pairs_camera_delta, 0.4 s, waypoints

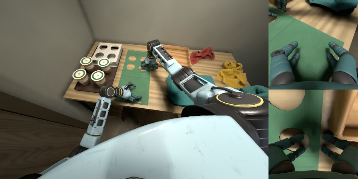R 125 -179 783, 0 49 87, 99 12 -7, 40, tips 19 -28 112, 19 28 112, -19 28 112, -19 -28 112. L 12 22 630, 70 4 72, 42 79 -45, 79, tips 19 48 131, 19 -48 131, -19 -48 131, -19 48 131. Base. Camera 1388, 0 -50 -87

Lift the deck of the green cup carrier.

R: position x=+0 y=+2 z=+4 rotation rx=-0.2 ry=+0.0 rz=+0.0 grip=-8 thumb thumb_x=+0 thumb_y=+5 thumb_z=-4 index index_x=+0 index_y=-5 index_z=-3 middle middle_x=+0 middle_y=-5 middle_z=-3 ring ring_x=+0 ring_y=+4 ring_z=-3 | L: position x=+0 y=+4 z=+9 rotation rx=+0.1 ry=+0.0 rz=+0.0 grip=+1 thumb thumb_x=+0 thumb_y=+0 thumb_z=+0 index index_x=+0 index_y=+0 index_z=+0 middle middle_x=+0 middle_y=+0 middle_z=+0 ring ring_x=+0 ring_y=+0 ring_z=+0 | base forward=+0 left=+0 turn_left=+0.0
